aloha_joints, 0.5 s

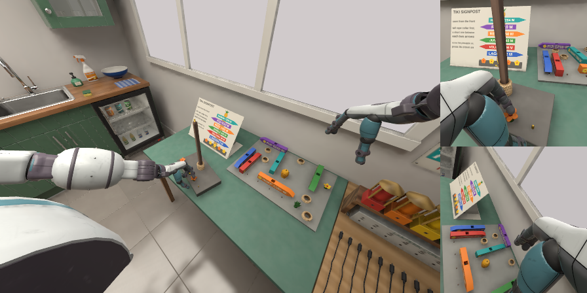R joints 77 59 -50 121 69 -81 30, 621 -214 433, 0 -1 -100, 91 42 0, 119, tips 21 -14 152, 30 130 154, 6 130 155. L joints 46 84 -76 118 21 -15 93, 496 353 76, 5 -49 -87, -100 -9 -1, 30, tips 21 -22 153, 22 -91 155, 8 -55 93. Torso joints 547. Base. Head 22 43. Camera 131 30 752, 68 28 -68, 37 -93 0
[0.796, 1.463, -1.323, 2.051, 0.370, -0.262, 1.616, 0.26, 0.021, -0.022, 0.153, 0.022, -0.091, 0.155, 0.008, -0.055, 0.093, 1.349, 1.026, -0.873, 2.115, 1.210, -1.411, 0.529, 1.00, 0.021, -0.014, 0.152, 0.030, 0.130, 0.154, 0.006, 0.130, 0.155, 0.547, 0.000, 0.000, 0.000, 0.384, 0.749]

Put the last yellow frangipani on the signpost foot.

[0.898, 1.487, -1.348, 2.108, 0.622, -0.328, 1.417, 0.28, 0.022, -0.022, 0.153, 0.022, -0.095, 0.154, 0.008, -0.055, 0.093, 1.351, 1.026, -0.872, 2.115, 1.211, -1.412, 0.528, 1.00, 0.021, -0.014, 0.152, 0.030, 0.130, 0.154, 0.006, 0.130, 0.155, 0.547, 0.000, 0.000, 0.000, 0.384, 0.749]
